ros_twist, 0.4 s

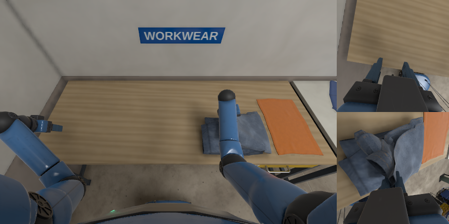R 571 -364 994, -1 -41 -91, -3 -91 41, 14. L 463 551 1100, 41 0 -91, 0 -100 0, 57. Base. Head 0 55. Camera 103 -1 1750, 57 0 -82, 0 -100 0

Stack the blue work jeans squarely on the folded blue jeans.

right_twist: {linear: {x: 0.000, y: 0.054, z: -0.050}, angular: {x: -0.05, y: 0.00, z: 0.04}}
right_gripper: {position: 0.009}
left_twist: {linear: {x: 0.000, y: 0.000, z: 0.000}, angular: {x: 0.00, y: 0.00, z: 0.00}}
left_gripper: {position: 0.057}
cmd_vel: {linear: {x: 0.000, y: 0.000}, angular: {z: 0.000}}
head: {pan: 0.00, tilt: 0.00}
